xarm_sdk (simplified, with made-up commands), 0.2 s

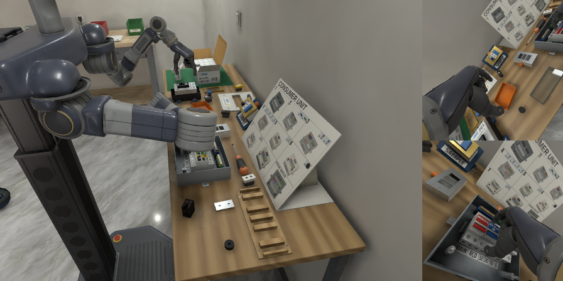R 396 2 66, 3 1 -100, 100 -1 3, 40, tips 10 8 123, 18 79 124, 6 46 63, -11 43 56, -22 42 51. L 400 396 227, 1 0 -100, -90 43 -1, 49, tips 15 -3 124, 15 -91 126, 6 -44 74, -10 -40 66, -21 -39 60. Base. Camera 315 -818 656, 13 82 -56, 98 -18 -4
right.set_servo_cartesian([396.5, 1.8, 66.2, 178.1, -0.6, 89.2])
right.set_gripper_position(350)
right.move_thumb(9.6, 7.8, 123.1)
right.move_index(18.5, 79.2, 123.5)
right.move_middle(6.3, 45.5, 62.6)
right.move_ring(-10.5, 43.2, 56.1)
right.move_little(-22.1, 42.2, 51.0)
left.set_servo_cartesian([399.6, 396.3, 227.1, -179.6, 0.1, -115.4])
left.set_gripper_position(434)
left.move_thumb(15.0, -3.2, 124.3)
left.move_index(15.2, -90.8, 125.6)
left.move_middle(6.3, -43.6, 74.2)
left.move_ring(-9.6, -40.5, 66.3)
left.move_little(-21.3, -38.6, 59.9)
base.move(0.0, 0.0, 0.0)

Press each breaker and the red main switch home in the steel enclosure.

right.set_servo_cartesian([395.2, -0.1, 58.3, 179.9, 0.1, 89.4])
right.set_gripper_position(337)
right.move_thumb(10.4, 9.4, 123.6)
right.move_index(19.3, 80.2, 124.8)
right.move_middle(6.3, 45.6, 62.6)
right.move_ring(-10.7, 43.5, 56.0)
right.move_little(-21.7, 42.2, 51.0)
left.set_servo_cartesian([402.8, 396.9, 225.8, -179.8, 0.0, -115.4])
left.set_gripper_position(428)
left.move_thumb(15.1, -3.3, 124.3)
left.move_index(15.3, -91.0, 125.6)
left.move_middle(6.3, -43.6, 74.3)
left.move_ring(-9.6, -40.5, 66.4)
left.move_little(-20.9, -39.1, 59.5)
base.move(0.0, 0.1, 0.0)
